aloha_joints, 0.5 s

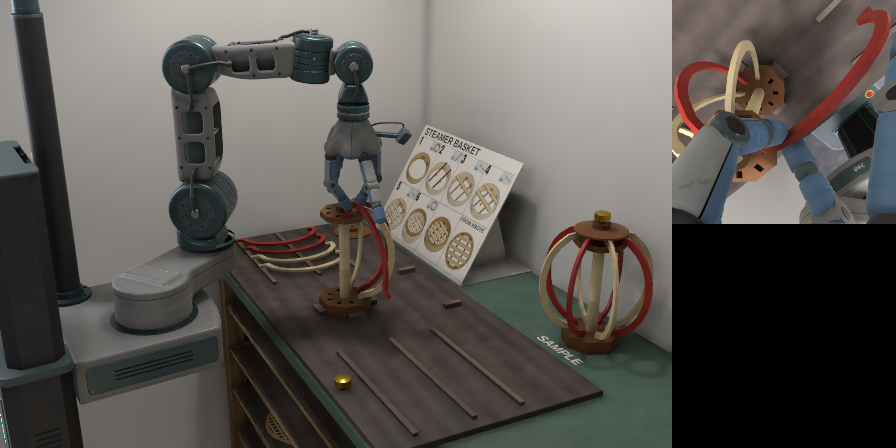R joints -32 67 -8 105 -6 83 156, 443 -66 266, 0 2 -100, -100 8 0, 1, tips 0 -9 158, 109 0 150, 0 11 158, -97 0 156. Torso joints 571. Base. Camera -287 -1317 753, 45 82 -35, 87 -49 -2
[-0.558, 1.163, -0.133, 1.826, -0.107, 1.457, 2.721, 0.01, 0.000, -0.009, 0.158, 0.109, 0.000, 0.150, 0.000, 0.011, 0.158, -0.097, 0.000, 0.156, 0.571, 0.000, 0.000, 0.000]

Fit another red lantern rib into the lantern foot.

[-0.538, 1.183, -0.121, 1.859, -0.130, 1.414, 2.703, 0.00, 0.000, -0.002, 0.154, 0.108, 0.000, 0.151, 0.000, -0.001, 0.151, -0.097, 0.000, 0.155, 0.571, 0.000, 0.000, 0.000]
